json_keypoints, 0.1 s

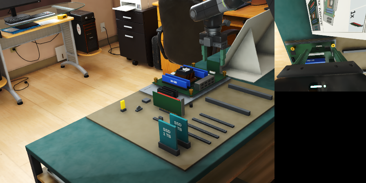R 654 -230 88, 0 -1 -100, -100 1 0, 82. Base. Camera -230 970 670, 69 -58 -43, -68 -73 -10
{"arm": {"points": [654.3, -228.5, 207.7, 704.8, -230.8, 87.5, 603.1, -229.7, 87.8]}, "base": [0.0, 0.0, 0.000]}

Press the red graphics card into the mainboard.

{"arm": {"points": [653.9, -226.0, 241.1, 704.3, -228.0, 120.9, 602.7, -227.3, 121.2]}}
